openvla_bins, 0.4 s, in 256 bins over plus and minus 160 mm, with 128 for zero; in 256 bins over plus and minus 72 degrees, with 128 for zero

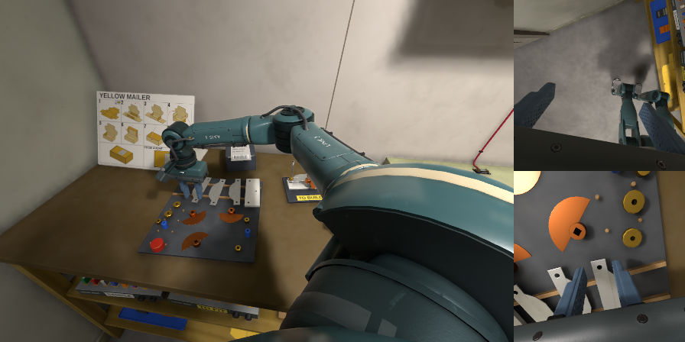R -205 75 652, 1 80 60, -98 -10 15, 34. L -559 203 -36, 0 80 60, 67 -45 59, 110. Base. Head -48 37. Camera 499, 0 -80 -60

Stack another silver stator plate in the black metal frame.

128 139 137 128 127 129 79 128 128 128 128 128 128 255 128 128 128 128 128
